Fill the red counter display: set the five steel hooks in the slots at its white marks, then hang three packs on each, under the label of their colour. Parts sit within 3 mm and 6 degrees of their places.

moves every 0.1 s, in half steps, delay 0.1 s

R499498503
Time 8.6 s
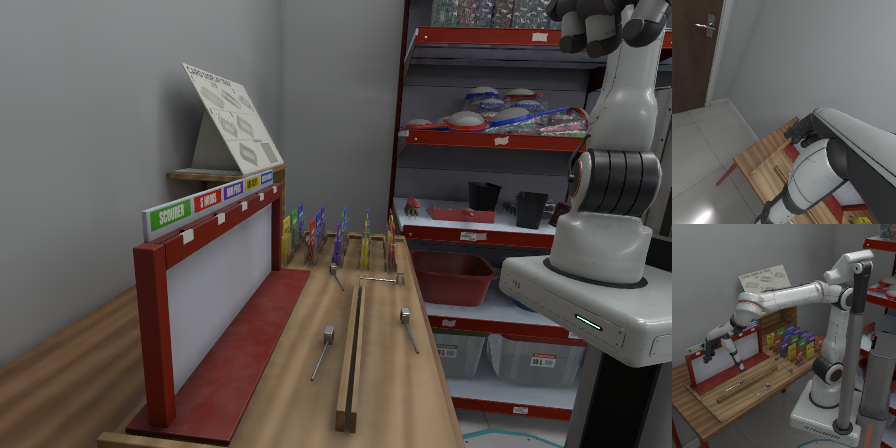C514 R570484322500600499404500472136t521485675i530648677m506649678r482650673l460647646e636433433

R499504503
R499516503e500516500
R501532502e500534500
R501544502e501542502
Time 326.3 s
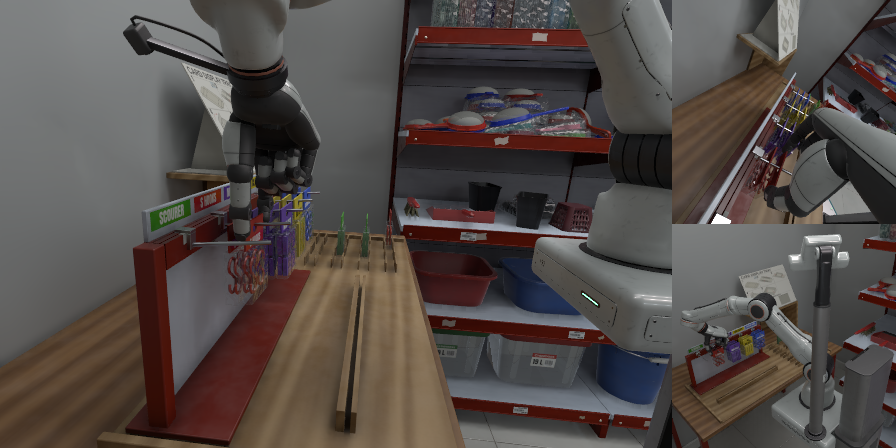C514 R474535379493600501512500599043t523523677i521609678m509564589r486560580l469560573e574443377

hold
Rt500508499i501492499
Rt500503500i500497500
Rt501499500i500501500
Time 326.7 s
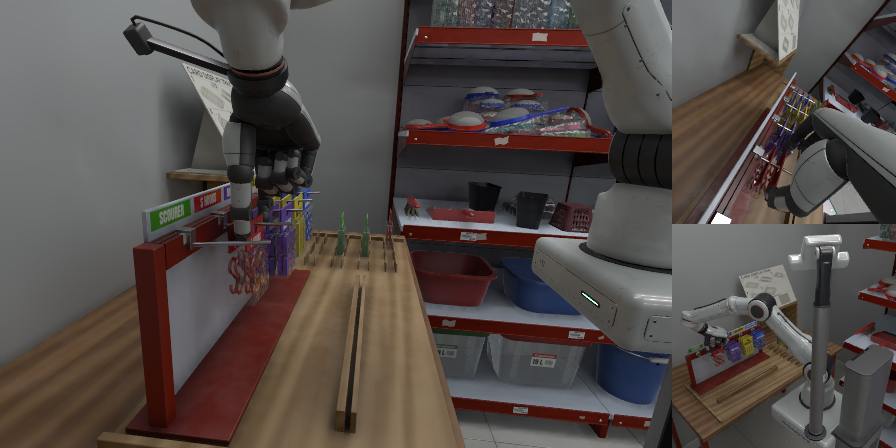C514 R474535378493600501512500599043t522523677i521609678m509564589r486560580l469560573e574443377

Rt501499500i500501500
Rt500498500i500502500
Rt500498500i500502500
Rt500496500i500504500
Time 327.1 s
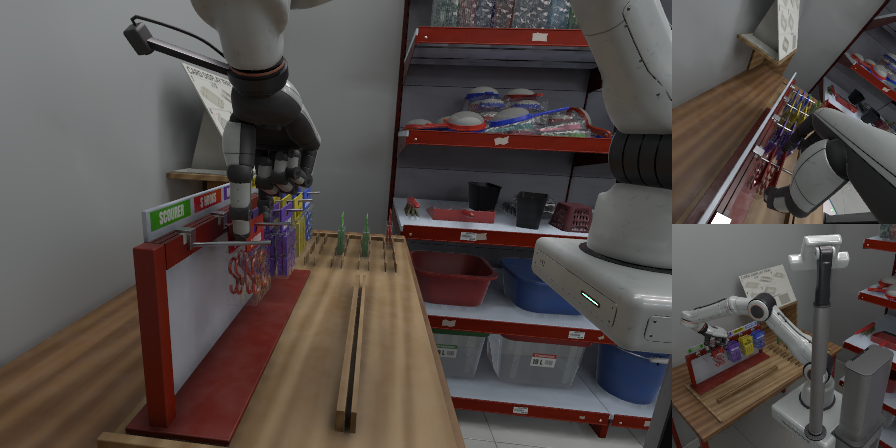C514 R474535378493600500512500599046t522521677i521611678m509564589r486560580l469560573e574443377

Rt500497500m500499503r500499502l500499502
Rt499499500i500502500m500499508r500499505l501497504
Rm500499508r500498505l501497508
R503496503i501500500m500500509r500498509l500499505
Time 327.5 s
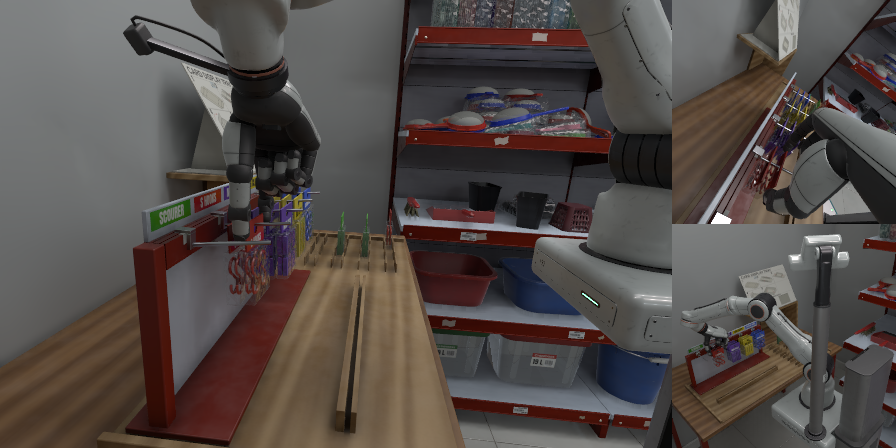C514 R474535378493600500512500599050t522518677i521615678m509563594r486559583l469557575e574443377

R503490503m500499508l500499503
R503482503m500499507r500499506l501500502
R505470509l501500502
R510460520r500500503l501500502
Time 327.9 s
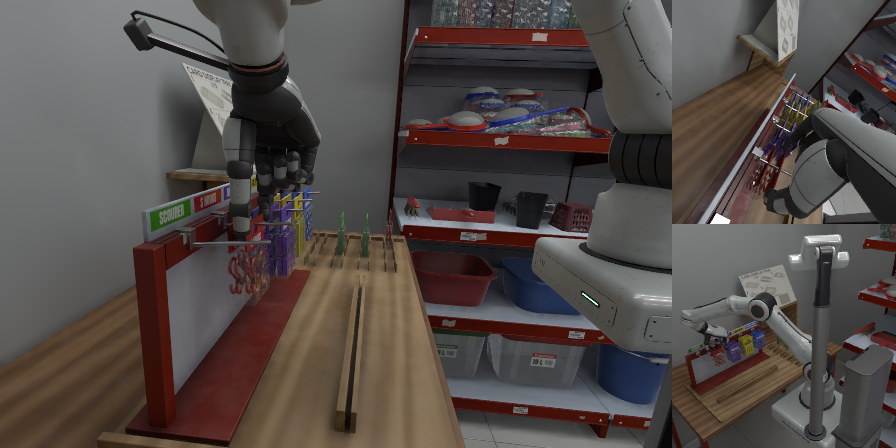C514 R474532379493600501512500599049t521518677i522615678m509562604r486557591l469556581e575442378

R522460545l500500502
R535468568l500500502
R543476590l500500502
R550480603m500500501
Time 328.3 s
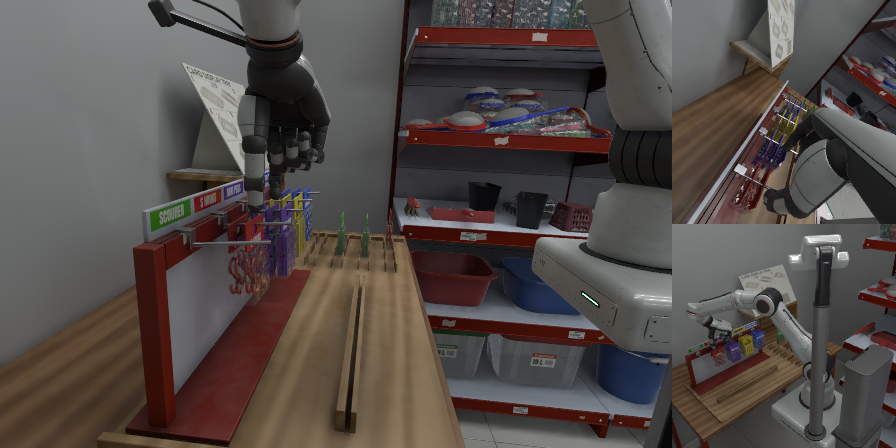C514 R480525390492600500511501599049t521518677i522615678m509562605r486557594l469556583e583433385

R551486608l501499501
R552490606
R552496606501500499500
R552498606
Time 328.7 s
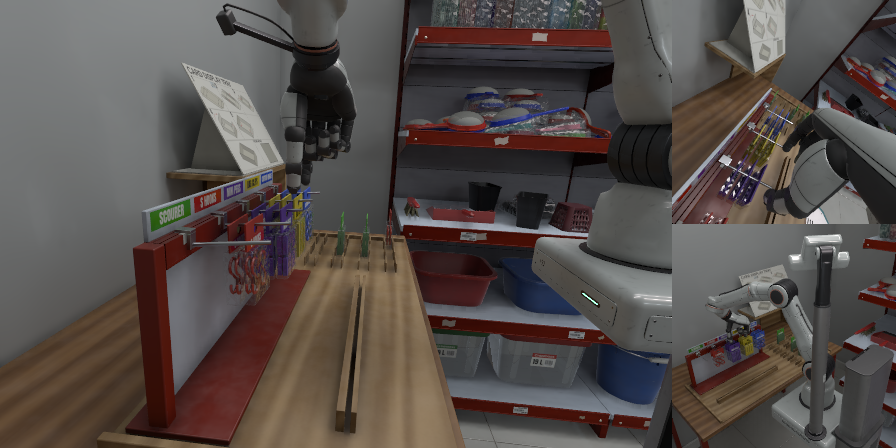C514 R491523413492600500511501599049t521518677i522615678m509562606r486557594l470555584e595426394

R554500608
R552502606
R551504605
R551506605
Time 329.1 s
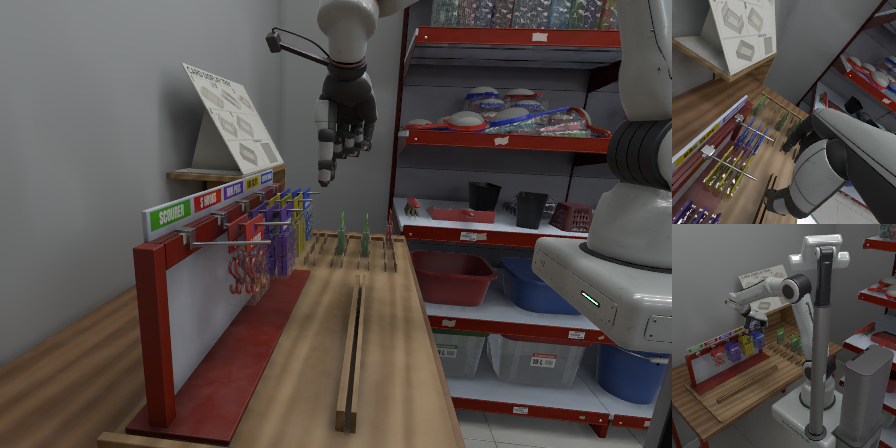C514 R502523437492600499511501599049t521518677i522615678m509562606r486557594l470555584e604422400

R554510608
R552512606501500499500
R551512608
R551514605
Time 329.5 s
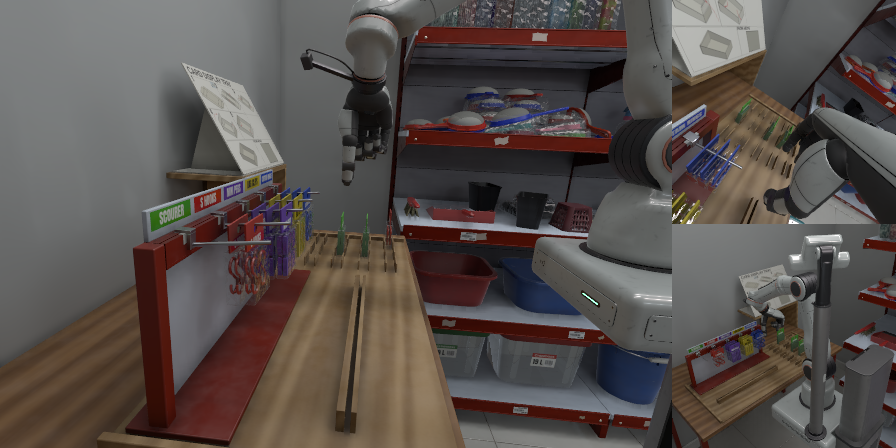C514 R513526460493600499510502599049t521518677i522615678m509562606r486557594l470555584e610420405

R552516606
R551518605
R551520605
R551524605
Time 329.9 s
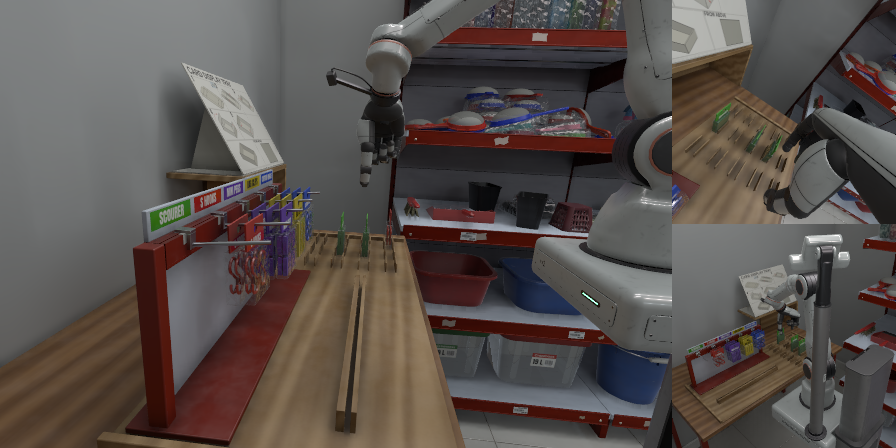C514 R524530484493600499510502599049t521518677i522615678m509562606r486557594l470555584e612420410

R550526603
R550528603
R548530602504500502500
R547532600
